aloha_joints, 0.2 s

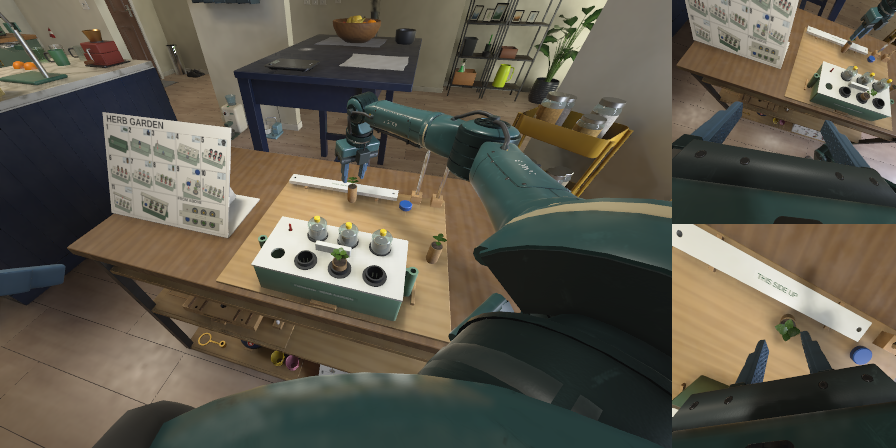R joints 80 49 -82 51 -97 78 14, 598 -462 115, 15 -3 -99, -20 -98 0, 46. L joints 120 68 -104 131 -87 51 -158, 429 149 319, 50 -51 -70, -71 -71 1, 110. Torso joints 380. Base. Head -35 44. Camera 97 -48 533, 59 -42 -69, -58 -82 0
[2.103, 1.187, -1.809, 2.282, -1.521, 0.888, -2.754, 1.00, 1.404, 0.851, -1.434, 0.898, -1.700, 1.363, 0.245, 0.42, 0.380, 0.000, 0.000, 0.000, -0.613, 0.760]

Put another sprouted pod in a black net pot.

[2.103, 1.187, -1.809, 2.282, -1.520, 0.887, -2.755, 1.00, 1.398, 0.805, -1.431, 0.793, -1.703, 1.333, 0.186, 0.42, 0.380, 0.000, 0.000, 0.000, -0.612, 0.760]
